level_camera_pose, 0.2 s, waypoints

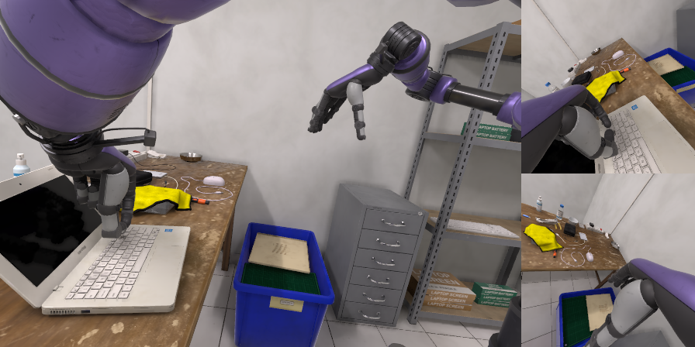R 283 17 952, 0 100 0, -70 0 72, 168, tips 26 -19 216, 37 182 218, 7 183 219, -22 184 213, -49 181 180. L -298 308 564, 9 99 6, 25 3 -97, 0, tips 28 -64 195, 32 -98 198, 11 -77 114, -17 -74 102, -38 -72 92. Camera 350, 3 22 97, 99 -13 0
R571504488500600500430500572168t500500500i500500500m500500500r500500500l500500500 L425577391509599506525503403000t500500500i500500500m500500500r500500500l500500500

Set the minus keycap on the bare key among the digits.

L425580391508599506526504403000t501497499i501504498l501500501
